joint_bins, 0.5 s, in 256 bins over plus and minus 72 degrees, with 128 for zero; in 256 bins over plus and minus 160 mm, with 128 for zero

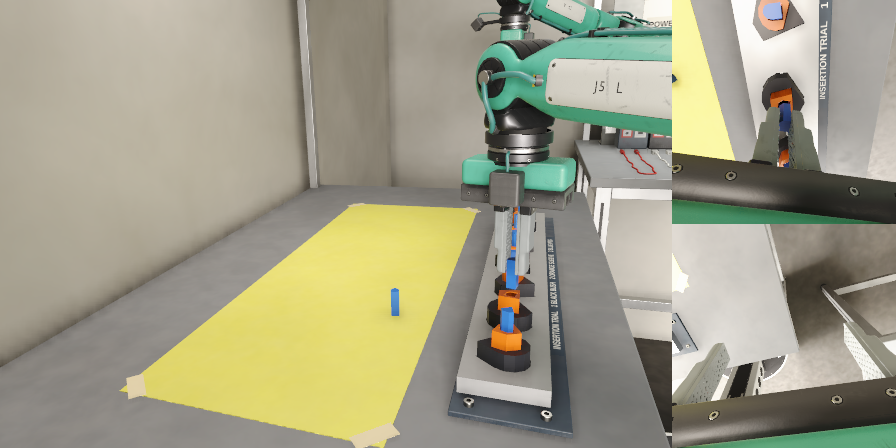R joints 115 65 -88 112 -71 108 -129, 480 -344 267, 0 0 -100, 0 -100 0, 110. L joints 72 92 -67 132 94 -94 -60, 373 429 99, 0 0 -100, -98 18 0, 10. Torso joints 570. Base. Camera 309 1012 326, 43 -86 -29, -90 -43 -5

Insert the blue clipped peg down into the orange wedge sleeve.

128 128 128 128 128 128 128 255 127 129 127 129 125 131 128 0 128 128 128 128
